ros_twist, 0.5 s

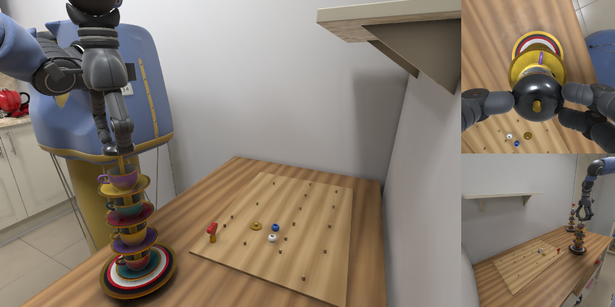R 527 -350 323, 0 0 -100, -91 41 0, 47, tips 0 -36 159, 15 33 160, -15 33 160. Base. Camera 954 -622 475, -50 79 -35, 85 53 -1

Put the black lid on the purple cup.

twist: {linear: {x: -0.001, y: 0.000, z: -0.069}, angular: {x: 0.00, y: 0.00, z: 0.00}}
gripper: {position: 0.032}
thumb: {thumb_x: 0.000, thumb_y: 0.000, thumb_z: 0.000}
index: {index_x: 0.000, index_y: 0.000, index_z: 0.000}
middle: {middle_x: 0.000, middle_y: 0.000, middle_z: 0.000}
cmd_vel: {linear: {x: 0.000, y: 0.000}, angular: {z: 0.000}}
